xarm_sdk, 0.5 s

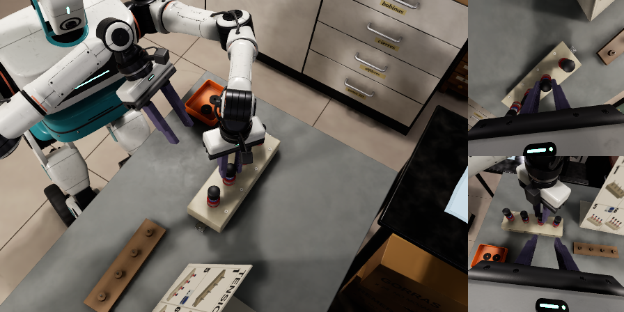R 439 65 207, 54 18 -82, 32 -95 0, 46. L 549 131 108, 0 0 -100, -28 -96 0, 29. Base. Camera 957 -275 1135, -36 36 -86, 63 77 6
right.set_servo_cartesian([439.4, 65.0, 206.7, 179.9, -35.0, 18.5])
right.set_gripper_position(304)
left.set_servo_cartesian([549.4, 130.6, 108.4, 180.0, 0.1, -16.5])
left.set_gripper_position(192)
base.move(0.0, 0.0, 0.0)

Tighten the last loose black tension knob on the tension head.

right.set_servo_cartesian([439.5, 64.8, 206.6, 179.9, -35.0, 18.5])
left.set_servo_cartesian([549.3, 130.3, 108.1, 180.0, 0.1, -0.6])
left.set_gripper_position(291)
base.move(-0.1, 0.0, 0.0)
